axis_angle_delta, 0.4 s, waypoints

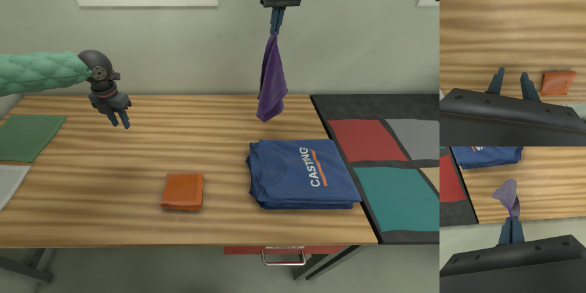R 895 -180 1221, 1 0 -100, -15 99 0, 3. L 695 342 991, 0 0 -100, -27 -96 0, 35. Base. Head 0 48. Camera 144 2 1498, 66 0 -75, 0 -100 0

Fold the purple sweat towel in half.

right position: -1.6 9.1 1.0; rotation: 0.05 0.03 -1.00 5.5; gripper: 0.0
left position: 0.1 0.4 0.0; rotation: 0.07 -0.04 1.00 3.7
base: 0.0 0.0 0.0
